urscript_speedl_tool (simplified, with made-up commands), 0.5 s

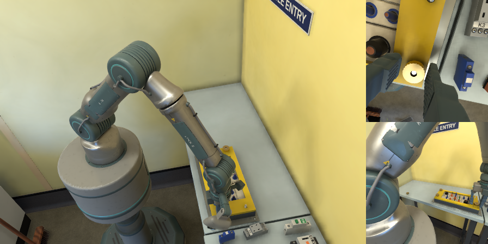R 34 914 516, 0 100 0, 10 0 -100, 38. Base. Camera 973, -7 67 74, 99 11 0

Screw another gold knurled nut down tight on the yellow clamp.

speedl(in_tool([0.032, -0.020, 0.000, 0.00, 0.00, -2.21]), a=5)
rq_move(147)
set_base([0.000, 0.000, 0.000])
